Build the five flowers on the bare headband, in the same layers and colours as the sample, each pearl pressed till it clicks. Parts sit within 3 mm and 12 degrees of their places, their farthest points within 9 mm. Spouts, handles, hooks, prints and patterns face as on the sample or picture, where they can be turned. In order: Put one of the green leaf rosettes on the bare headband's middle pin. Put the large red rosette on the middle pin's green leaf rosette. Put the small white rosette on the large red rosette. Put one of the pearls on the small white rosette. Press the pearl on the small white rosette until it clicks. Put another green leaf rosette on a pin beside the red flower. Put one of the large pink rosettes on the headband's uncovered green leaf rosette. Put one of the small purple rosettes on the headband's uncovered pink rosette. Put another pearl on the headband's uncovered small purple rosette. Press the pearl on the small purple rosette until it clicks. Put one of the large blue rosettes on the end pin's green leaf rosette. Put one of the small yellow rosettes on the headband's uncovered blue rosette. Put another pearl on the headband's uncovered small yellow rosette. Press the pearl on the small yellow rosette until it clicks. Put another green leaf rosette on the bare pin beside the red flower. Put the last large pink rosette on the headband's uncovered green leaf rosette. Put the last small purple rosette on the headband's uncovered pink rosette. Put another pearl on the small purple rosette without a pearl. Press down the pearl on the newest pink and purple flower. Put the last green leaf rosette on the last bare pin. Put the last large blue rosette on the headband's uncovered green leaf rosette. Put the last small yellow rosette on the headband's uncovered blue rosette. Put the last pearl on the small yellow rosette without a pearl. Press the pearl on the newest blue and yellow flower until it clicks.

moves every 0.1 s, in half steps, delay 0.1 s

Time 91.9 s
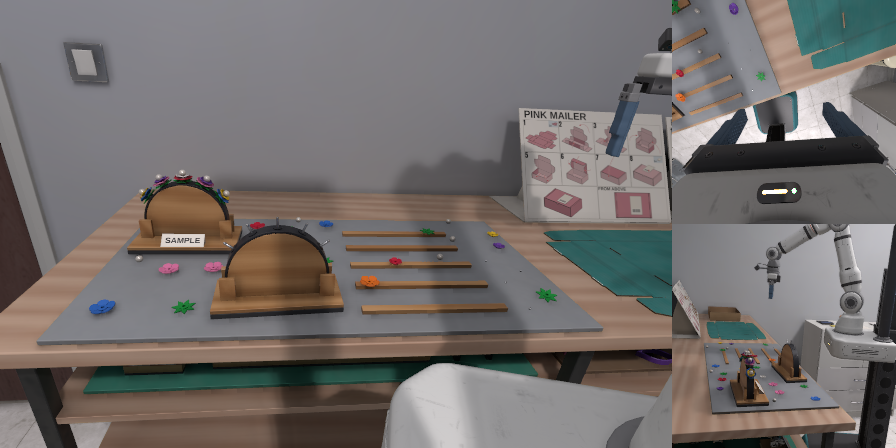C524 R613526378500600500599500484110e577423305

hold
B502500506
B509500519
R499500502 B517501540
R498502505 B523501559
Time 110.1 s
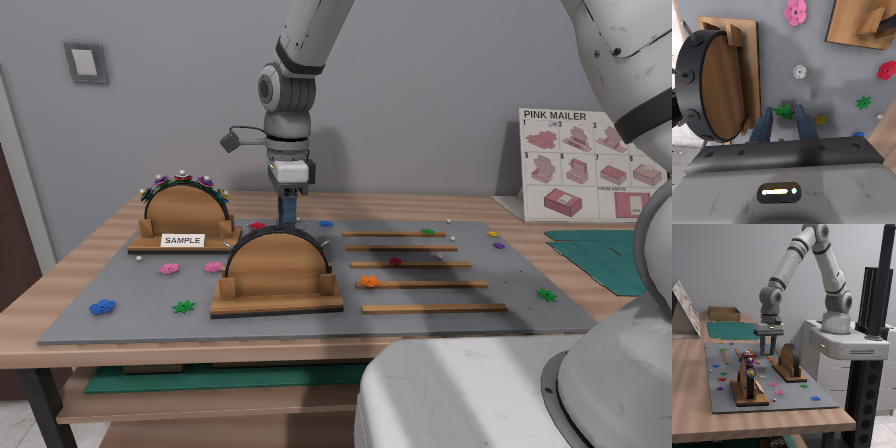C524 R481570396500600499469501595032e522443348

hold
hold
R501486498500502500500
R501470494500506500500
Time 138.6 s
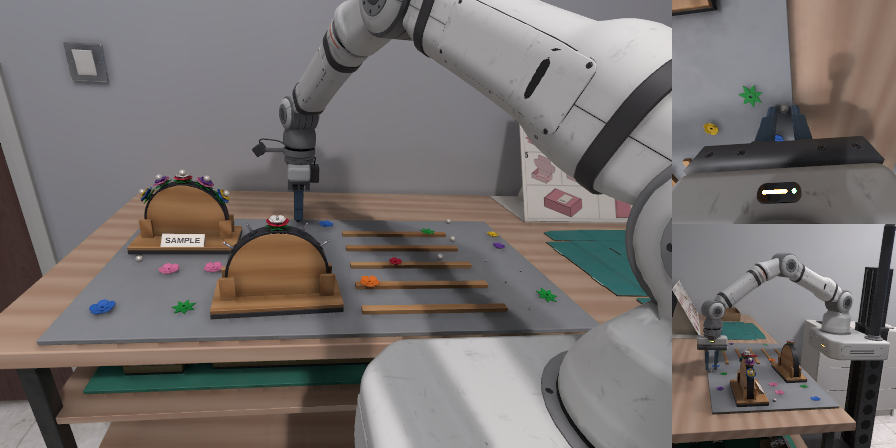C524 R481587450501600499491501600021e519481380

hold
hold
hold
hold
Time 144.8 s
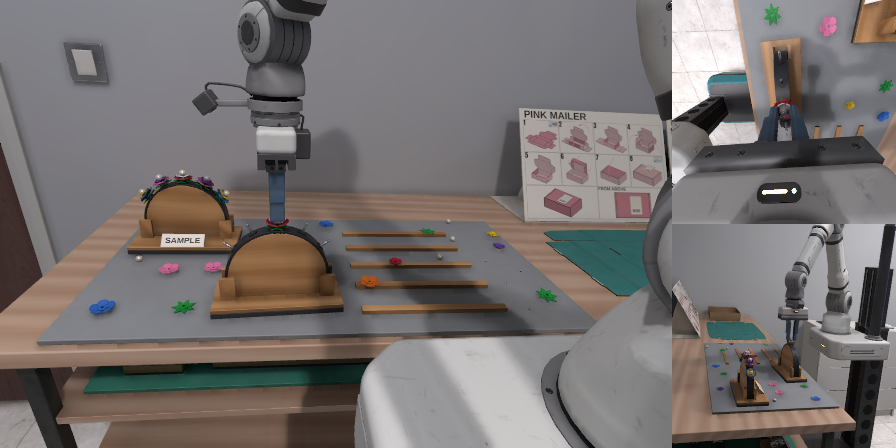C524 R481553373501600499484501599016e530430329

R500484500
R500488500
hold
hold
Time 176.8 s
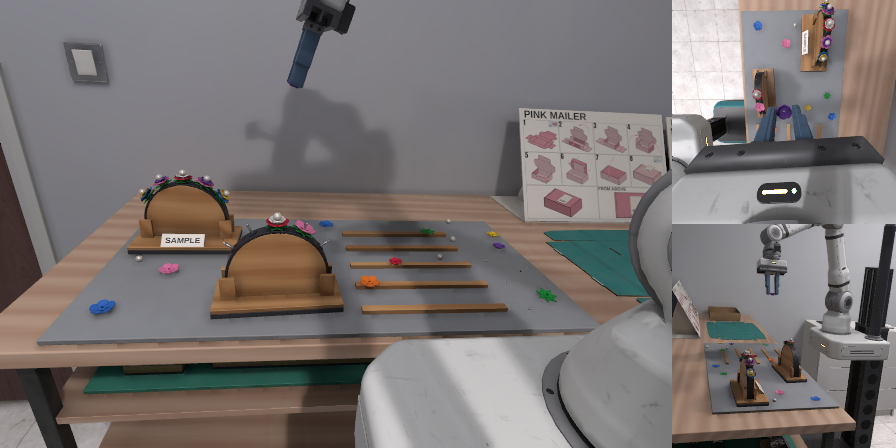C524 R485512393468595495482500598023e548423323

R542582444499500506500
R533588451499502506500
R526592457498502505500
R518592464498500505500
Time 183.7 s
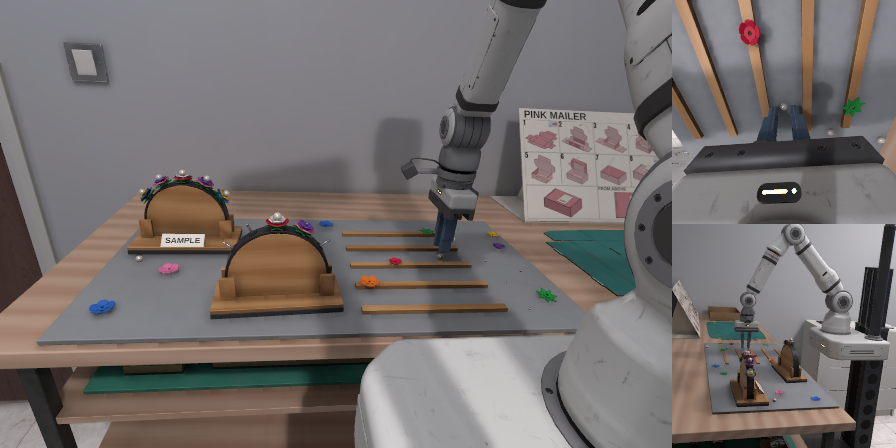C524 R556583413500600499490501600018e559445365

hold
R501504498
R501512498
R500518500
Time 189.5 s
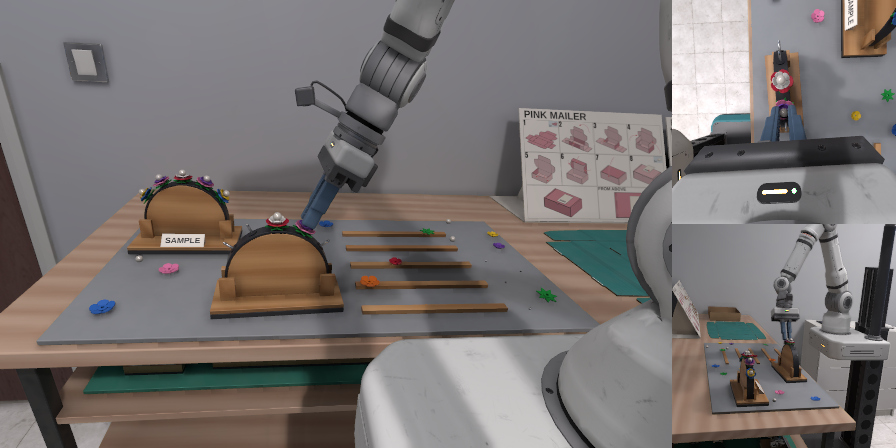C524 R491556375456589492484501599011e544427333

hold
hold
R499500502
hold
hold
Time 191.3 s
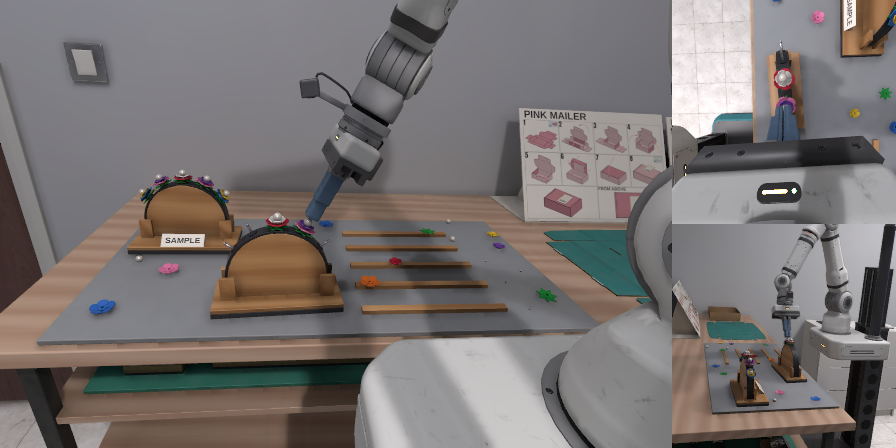C524 R493553374455589492484501599000e545426331

R500504500
R498506499
R495508498
R494510499
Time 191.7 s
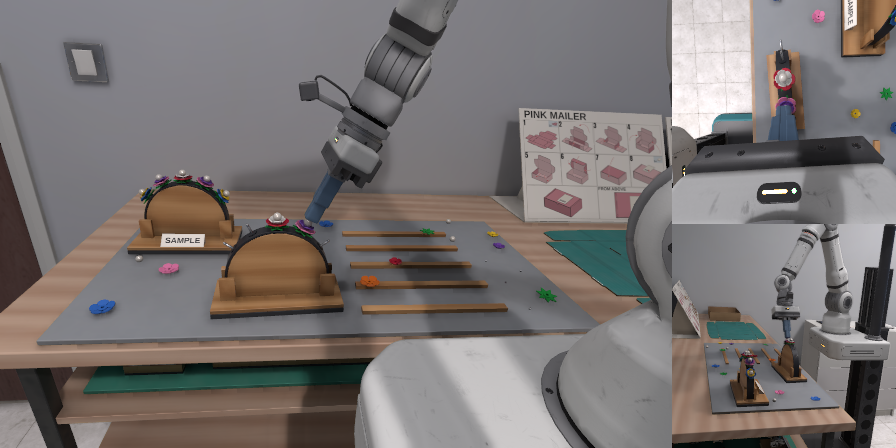C524 R492554374455589492484501599000e545426331

R492514499
R490520498
R488526497
R486526498
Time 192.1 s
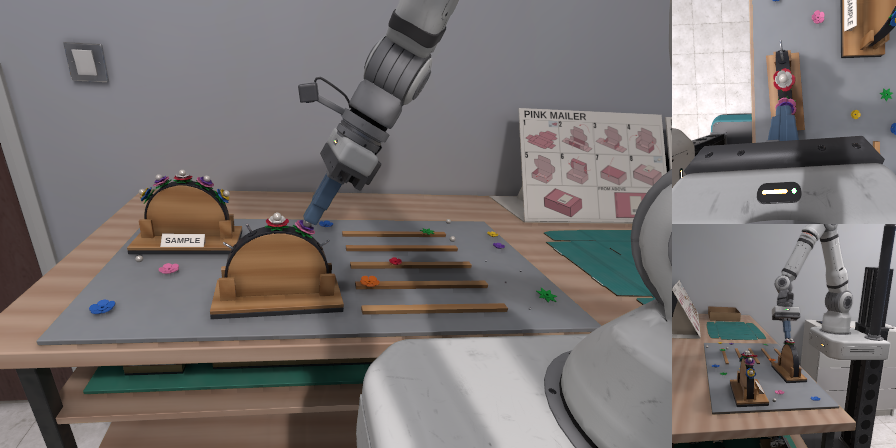C524 R492555374455589493484500599000e544426332

hold
R488522497
R492518499
R494512499
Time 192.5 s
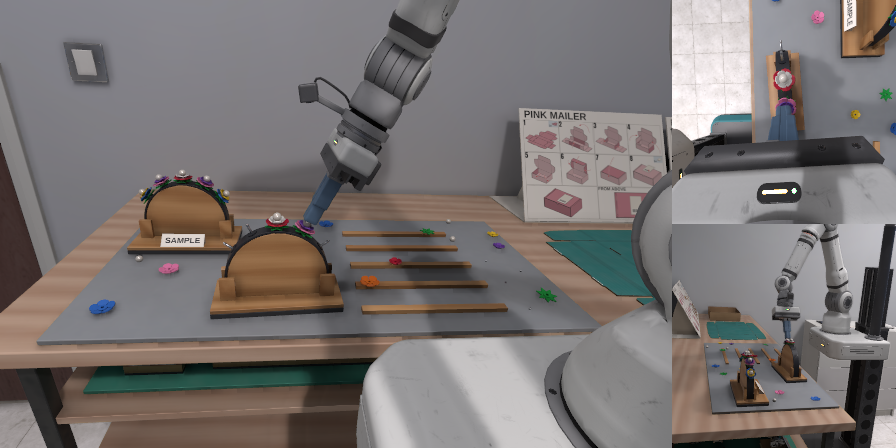C524 R492555374455589493484500599000e544426332

R496506498
R498504499
R498502499
hold
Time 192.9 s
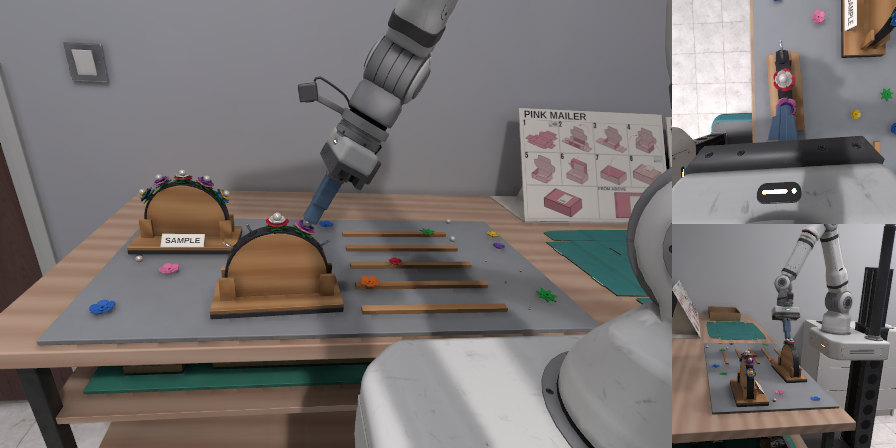C524 R492555374455589492484500599000e545426332

hold
hold
R503492503501498498540
R505484513500498496540
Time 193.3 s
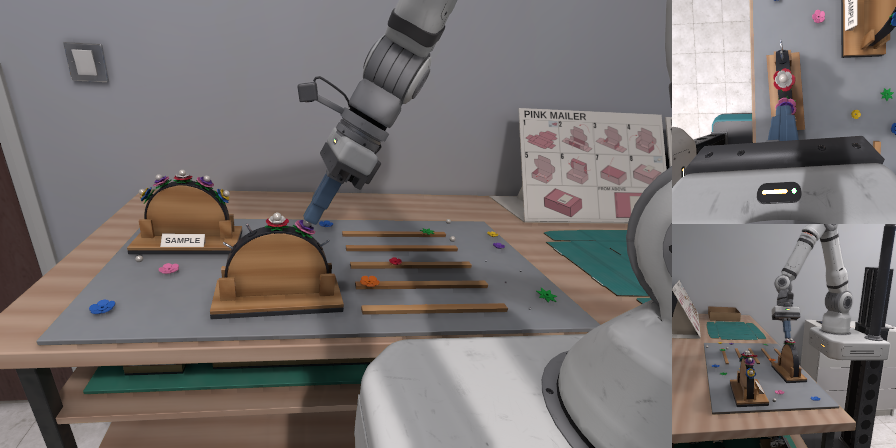C524 R492554374456589492484501599000e545426332

R501484538501498494540
R492490562502498490537
R483502582504496486500
R476514592505494485500
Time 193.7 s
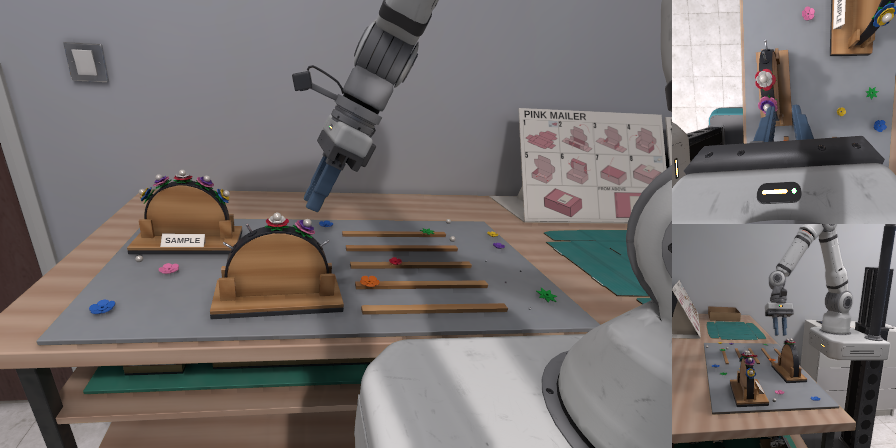C524 R491552384461592492482501598028e544427333

R475524594505494485500
R476532592505496485500
R476536588505496485500
R474542587505494485500
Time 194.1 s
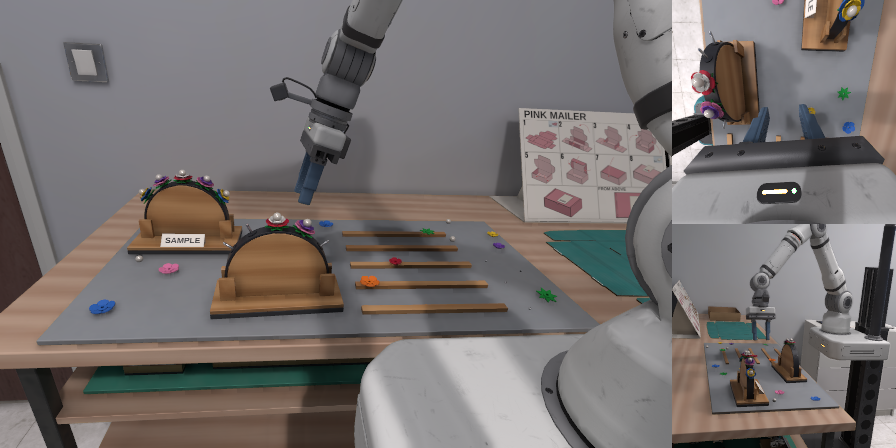C524 R486557405473596494478500597043e536436347

R475548585506494483500
R477552582506494483500
R477556580505496485500
R479558576505496485500
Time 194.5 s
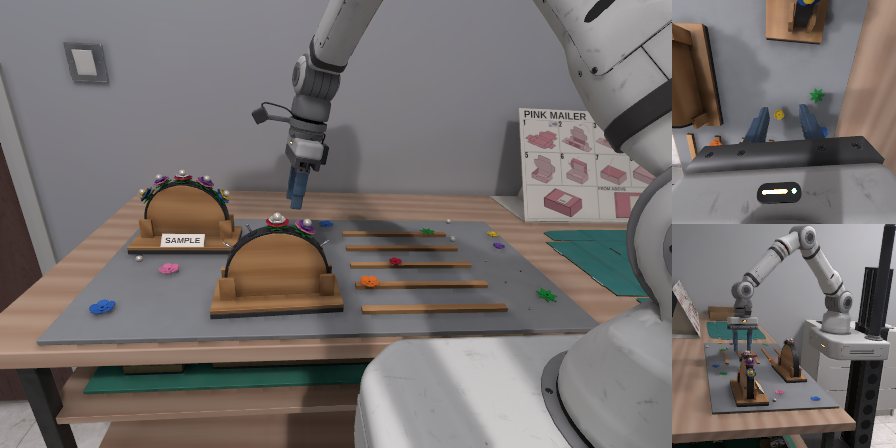C524 R481568423486599496473500596043e527450361

R481558566507496485500
R483554552506496487500
R489542534505496489500
R493530521504496491500
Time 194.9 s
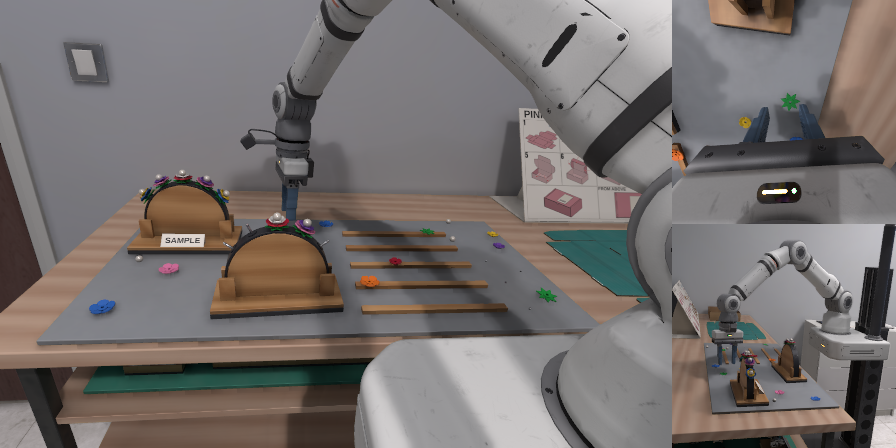C524 R477580436497600498470501595043e519467371

R496514509502498495500
hold
hold
hold
hold
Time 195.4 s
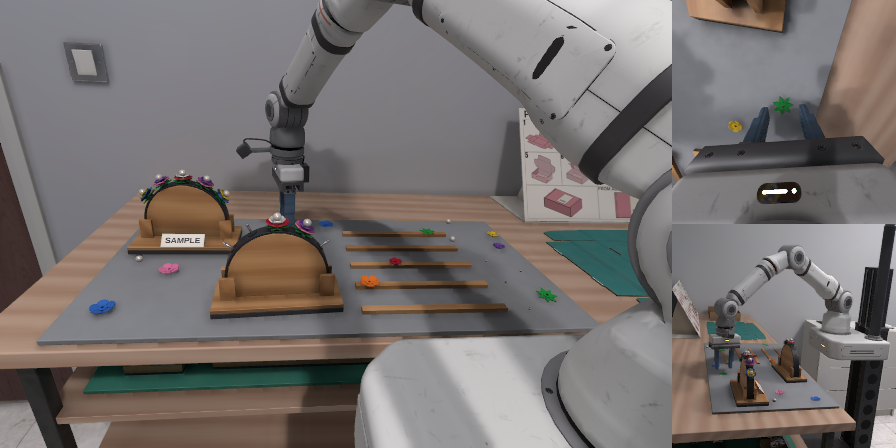C524 R476583438500600500469500595043e516472373

R500510500
R501518498
R501522498
R500520500
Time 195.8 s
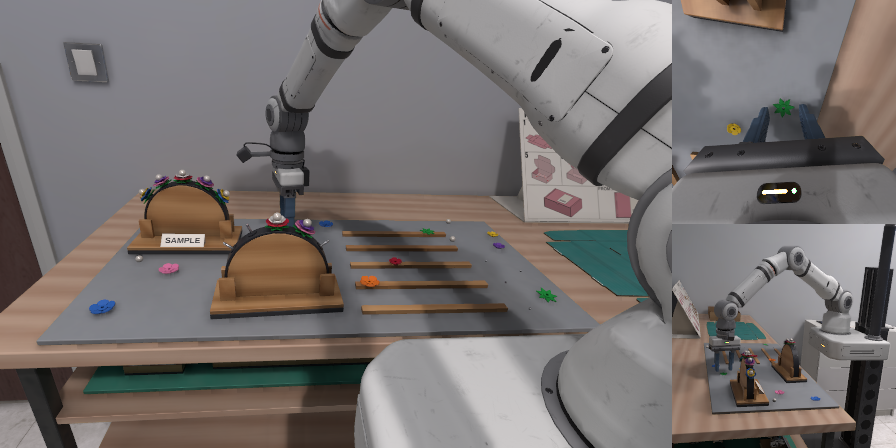C524 R476586438500600500469500595043e516473374

R500516500
R500512500
hold
hold
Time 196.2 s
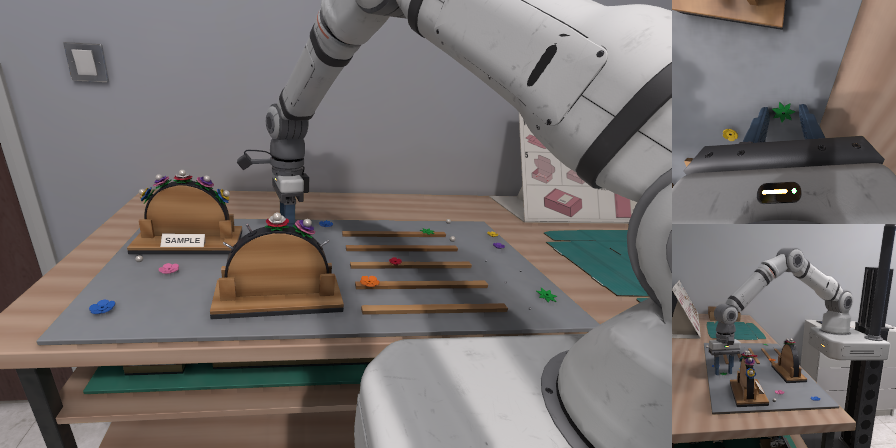C524 R476589438500600500469500595043e516475375

hold
R500500500500500500490
hold
hold
hold
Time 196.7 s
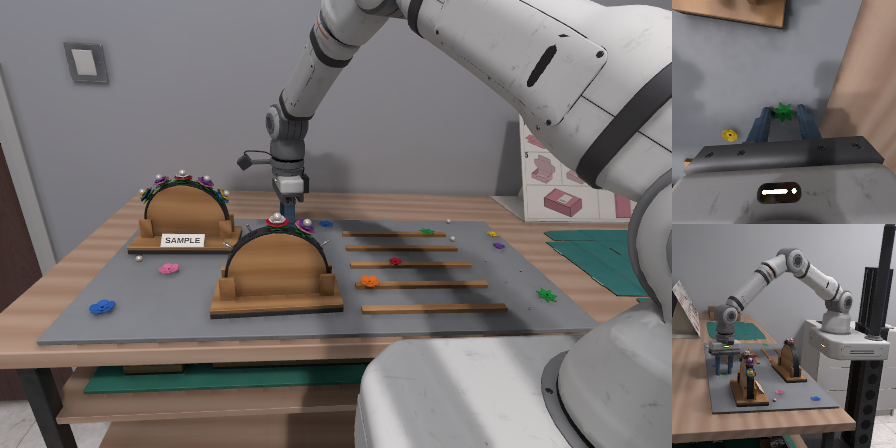C524 R476589438500600500469500595033e516475375

hold
hold
R501486498499500502500
R504472495498500505500
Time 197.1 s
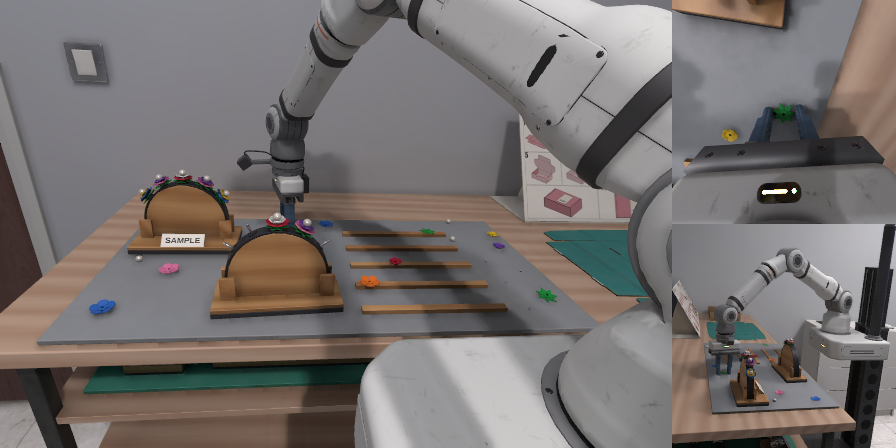C524 R476589438500600500469500595033e516475375

R514460478492502512500
R525456454489504519500
R534456434487506525500
R541456424485506528500
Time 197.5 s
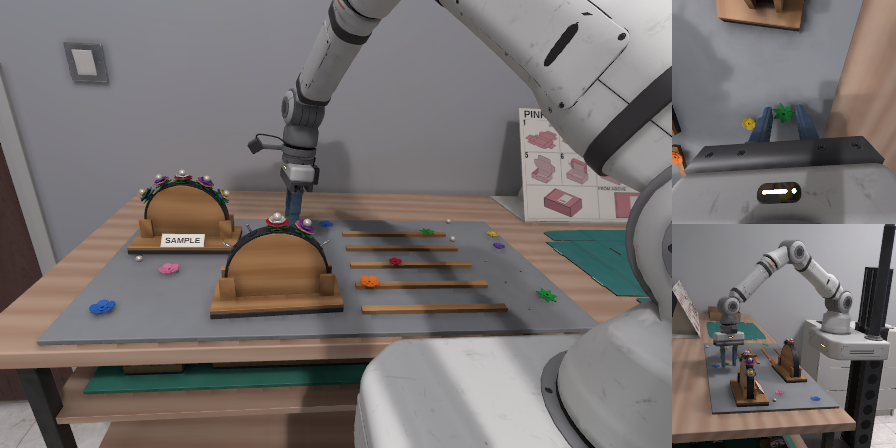C524 R480581431489599494471503596033e521466372

R544458421482506529500
R544460421482506531500
R542464420482506531500
R540466421482506531500
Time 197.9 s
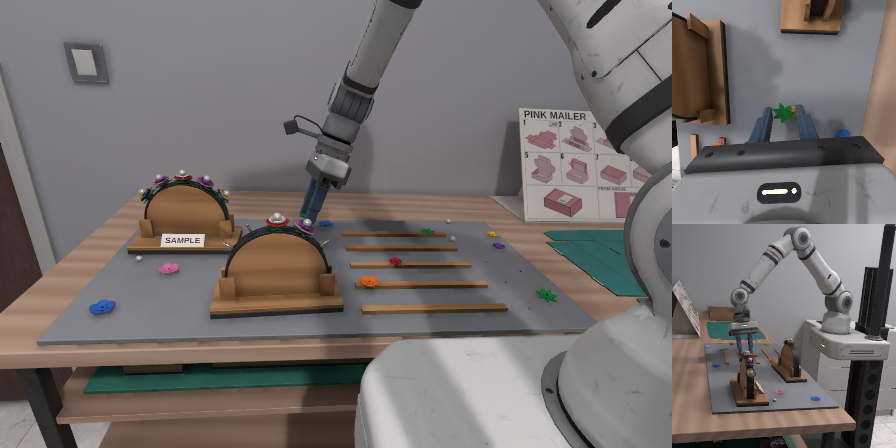C524 R489572414466593483474508596033e533451366

R538468421482506531500
R540468421482506531500
R539468419482506531500
R539470417483504532500
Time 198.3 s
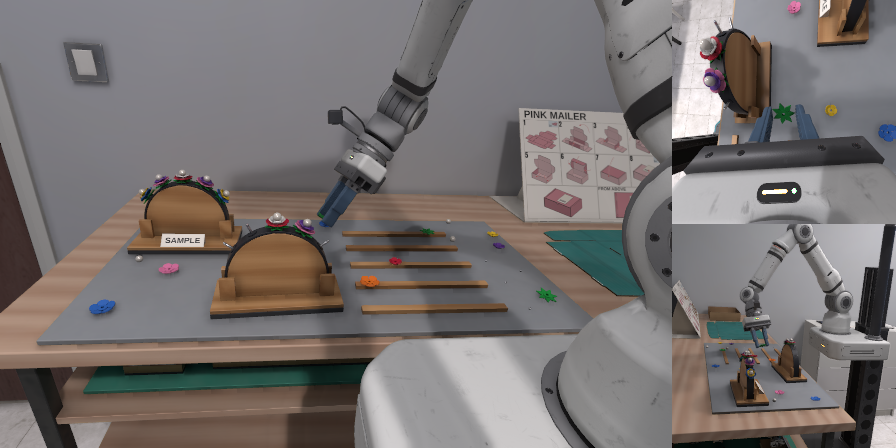C524 R498564397445579474477515596033e544443361

R536474420484504530500
R528478427483506528500
R516486446484504526500
R505494465488502523500
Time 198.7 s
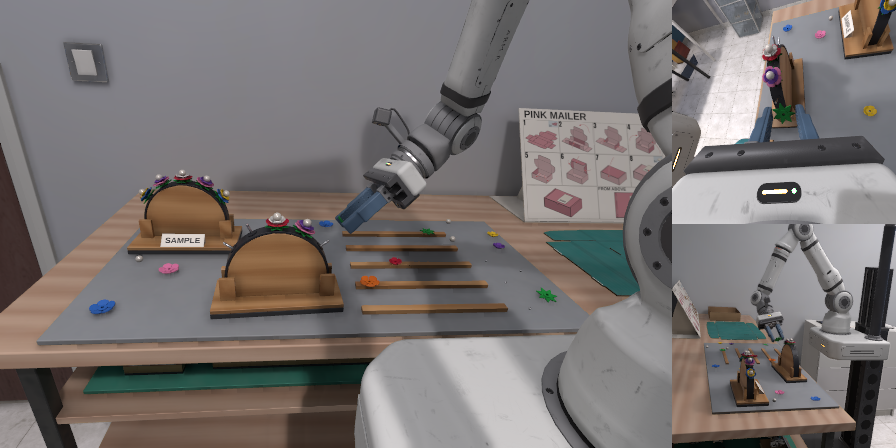C524 R505559380428562469477521595033e553439358

R498502484492502512500
R496504494
hold
hold
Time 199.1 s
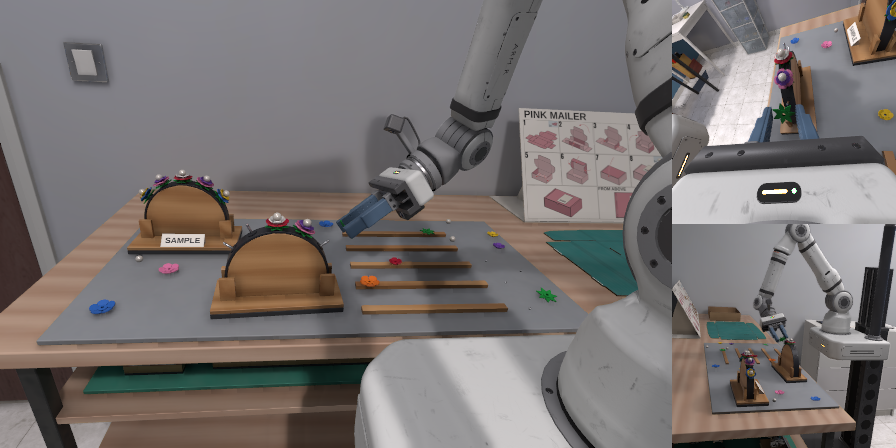C524 R505559377423554467476523594033e555441361

hold
R490508498502502501500
R482514496504504500500
R479516497503504497500
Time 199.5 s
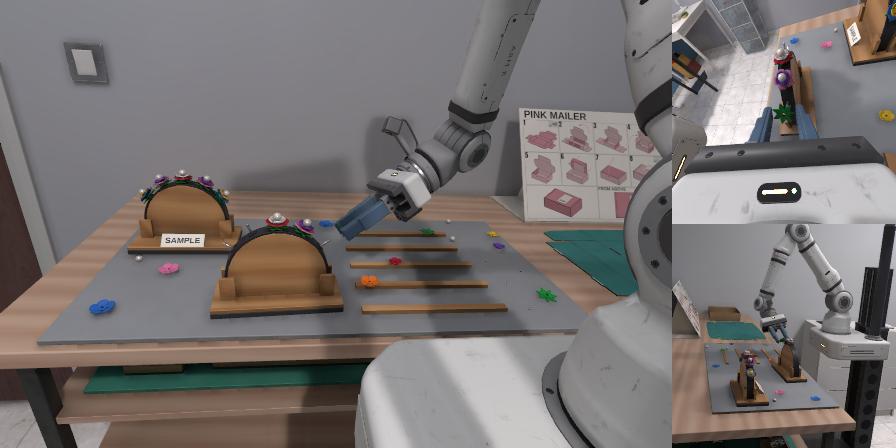C524 R503560377422554468477523595033e554442361

R482512496503504497500
R488508497503504497500
R492506499503502499500
R494504499
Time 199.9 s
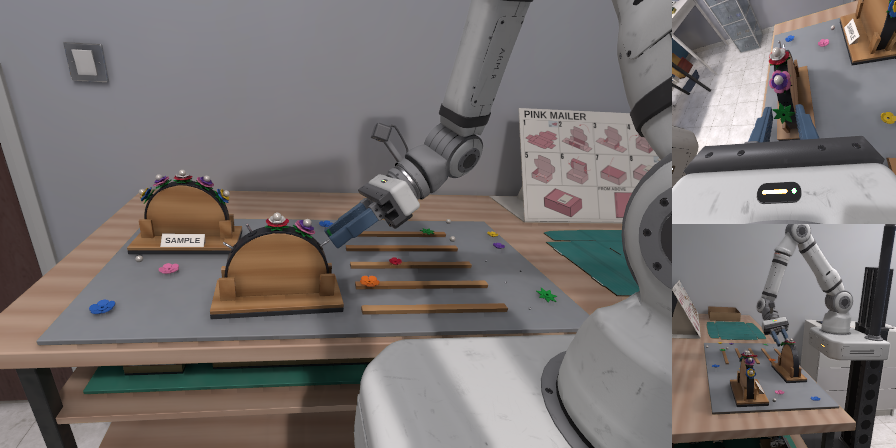C524 R500563376423557472480520596033e551442361

hold
R498502499
R498502499
hold
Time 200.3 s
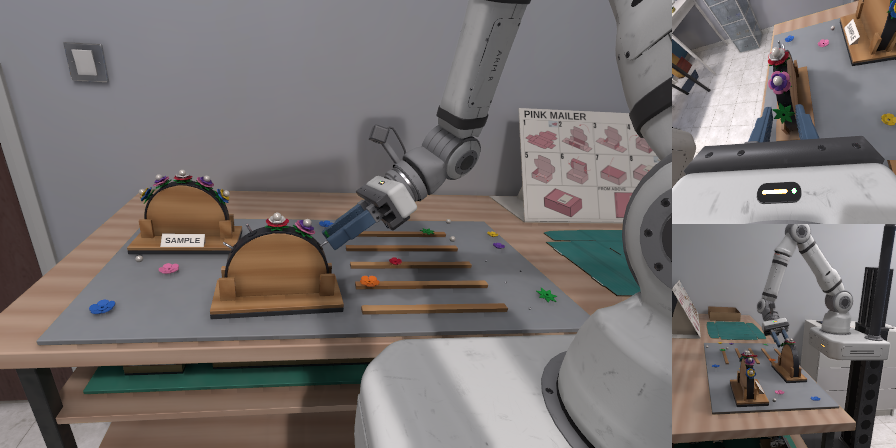C524 R499564376422557472480520596033e551442362

R498502499
R496502498
hold
hold
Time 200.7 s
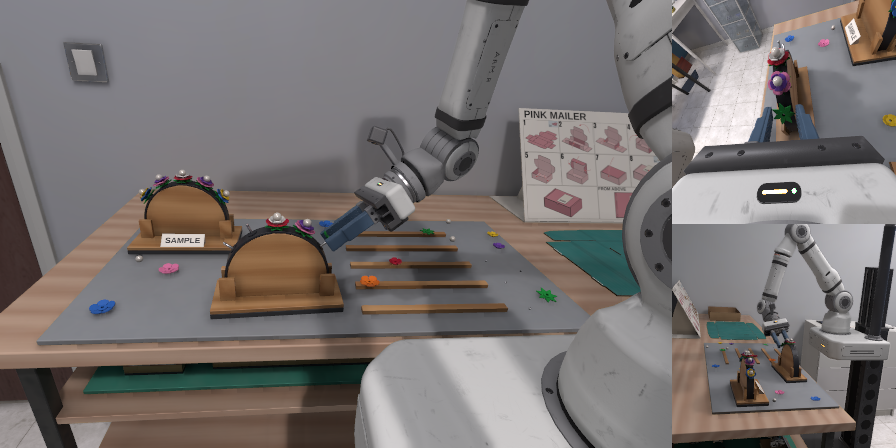C524 R498564376422557472480520596033e550443362

R500500500
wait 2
R498500499
R496502500
R494504499
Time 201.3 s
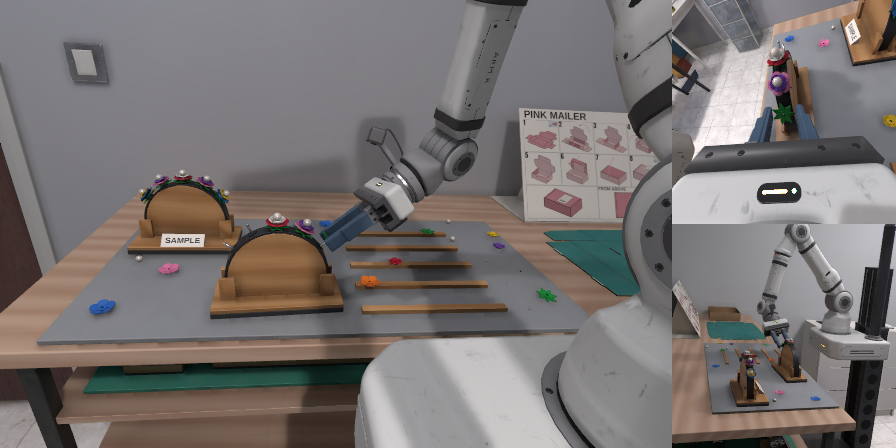C524 R498564376422557472480520596033e550443362

R494506499
R492506499
R490506498
hold
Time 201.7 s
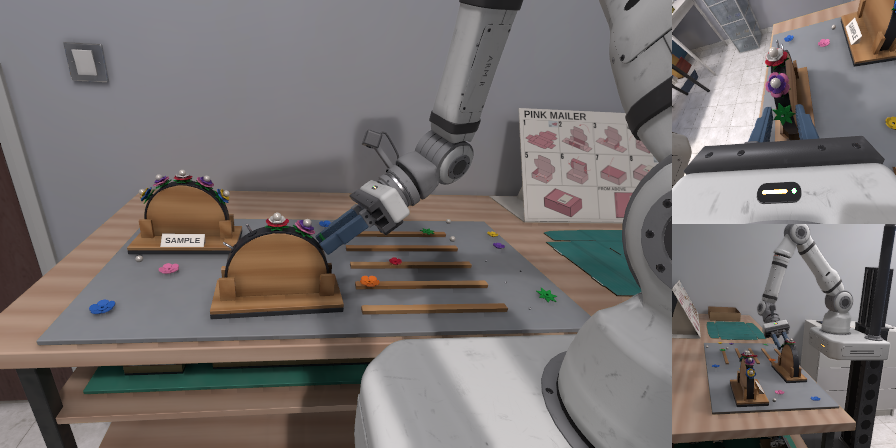C524 R496566376422557472480520596033e549444363

hold
hold
R500500500500500500506
hold
hold
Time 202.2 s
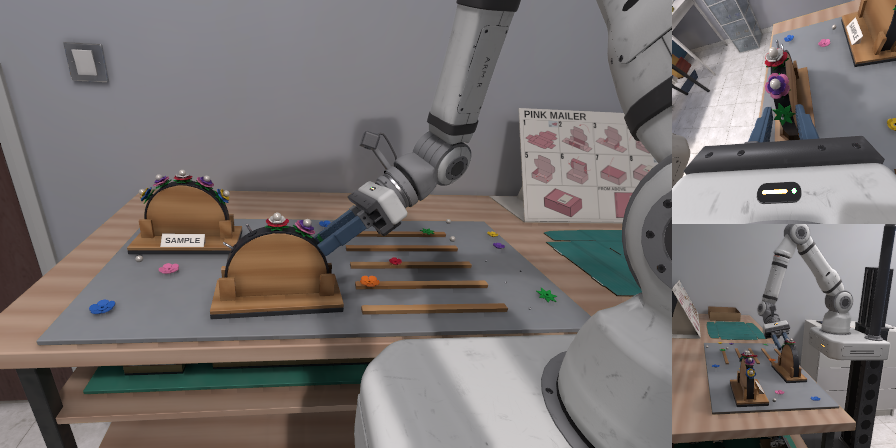C524 R496566376422557472480520596033e548444363

hold
hold
hold
hold
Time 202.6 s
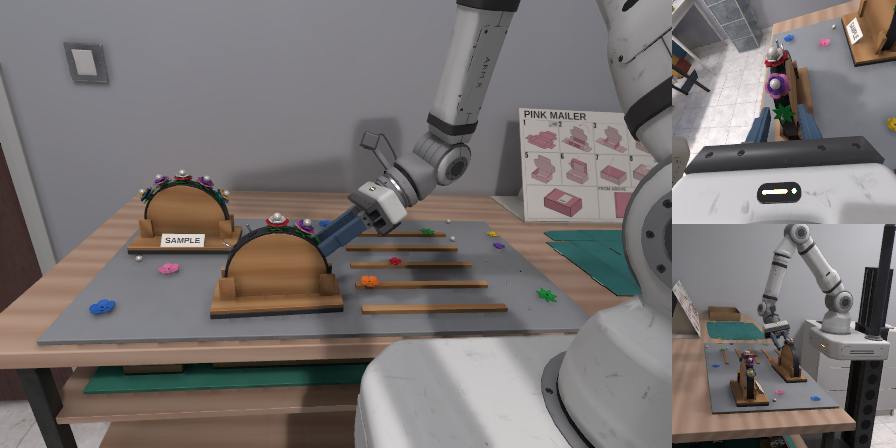C524 R496566376422557472480520596039e548444363

R514490504500500500504
R526480511501500498500
R534476526504496491500
R537476545509494484500
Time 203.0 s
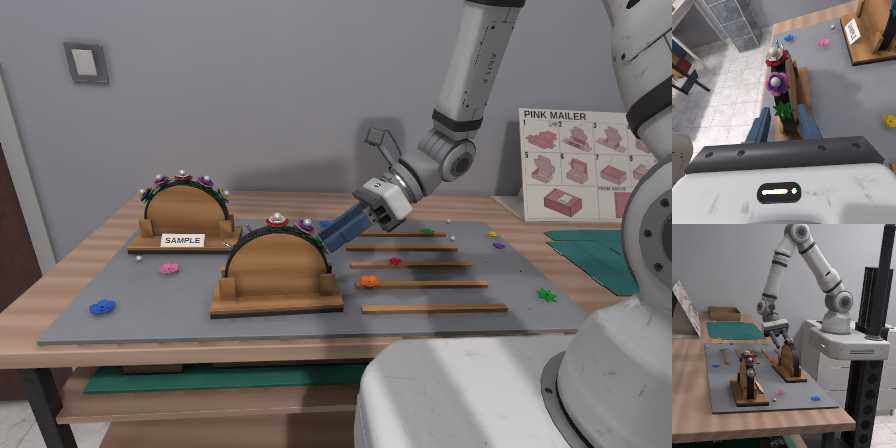C524 R499564377423557472480520596039e550443362

R526486573512492477500
R514500596514490473500
R501510606518488471500
R495516605518488469500
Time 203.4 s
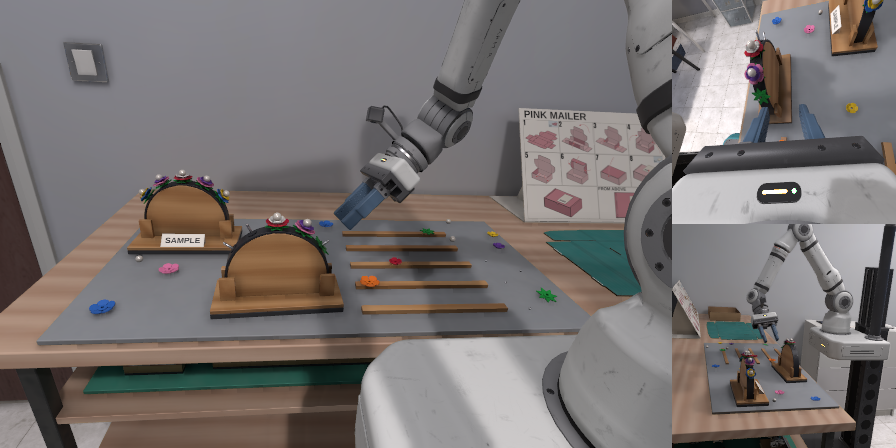C524 R504561392434571473477515596043e552440359

R492520602518490469500
R491524599518490469500
R488528595518488469500
R486530595518488469500
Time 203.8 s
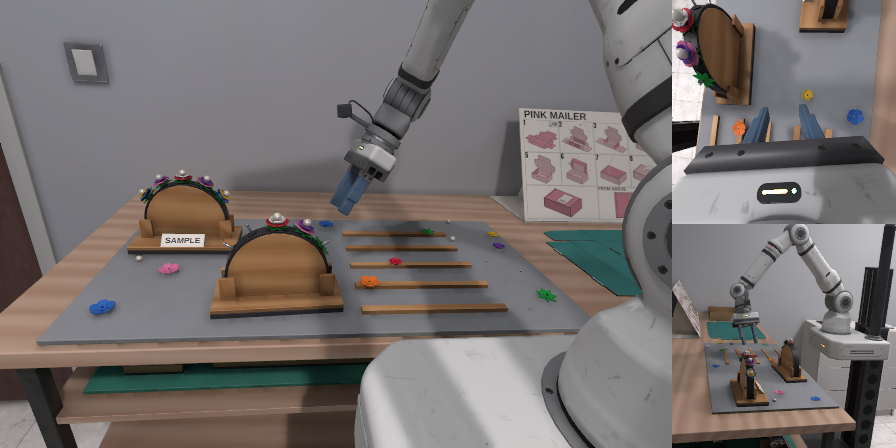C524 R503565414455587479471509595043e546446365

R484536594519488467500
R483542591519488467500
R485548583518490471500
R488552571517490472500
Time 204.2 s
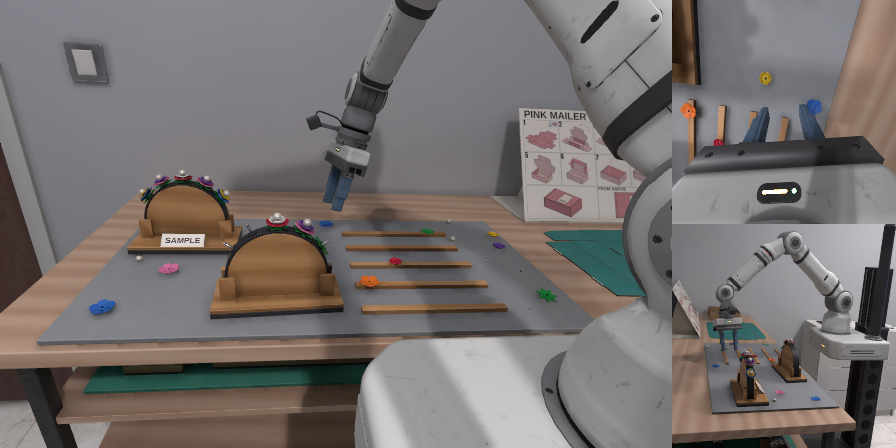C524 R500573435479597488463504593043e536458373

R490546546515490476500
R495536522513492480500
R498520505508496486500
hold
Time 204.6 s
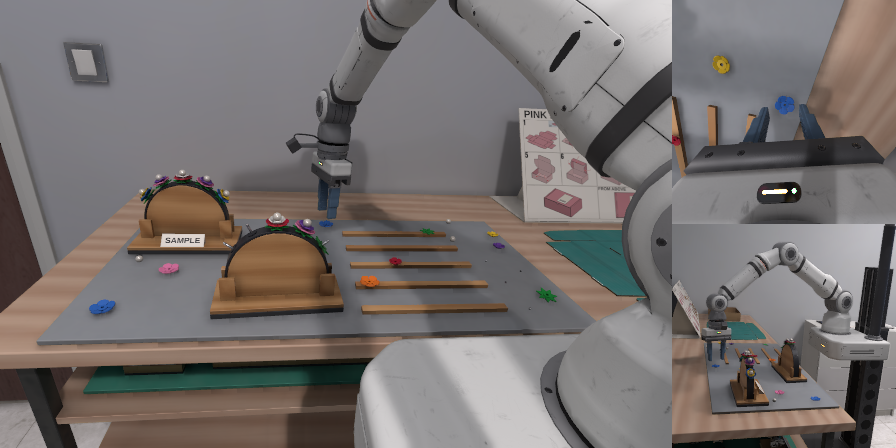C524 R498583446498600498457501590043e529469378

hold
hold
hold
R501500498
R501504498
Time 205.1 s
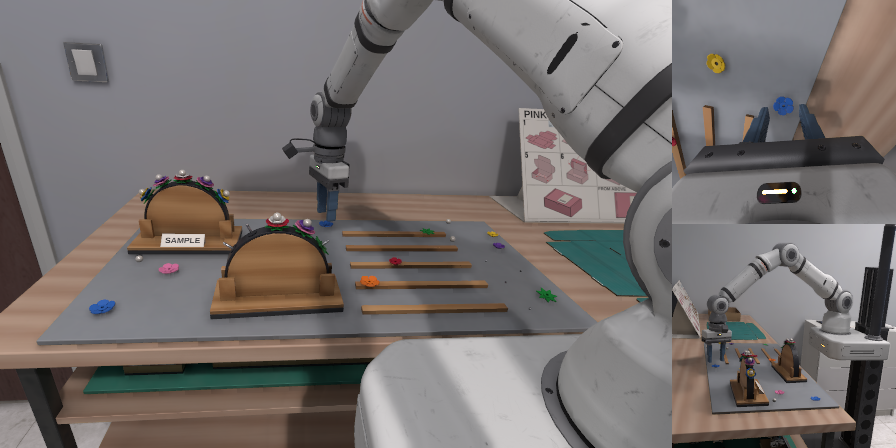C524 R498583446500600500457501590043e528469378

R501512498
R501520498500498500500
R500522500
R500518500
